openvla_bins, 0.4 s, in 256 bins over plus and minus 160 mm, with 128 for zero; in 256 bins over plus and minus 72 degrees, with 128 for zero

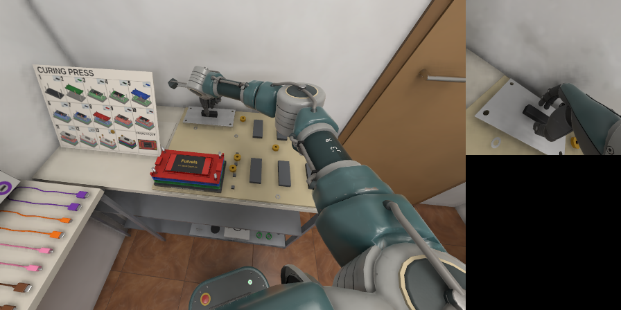R -105 -197 784, -1 59 81, 12 -80 59, 35, tips 15 22 124, 24 71 125, 6 72 125, -10 40 66, -22 39 60. Base. Head -17 53. Camera 575, 0 -59 -80

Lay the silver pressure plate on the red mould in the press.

128 136 139 128 128 128 68 128 132 128 128 124 128 128 124 128 128 128 128 128 128 128 128 128 128 128 128
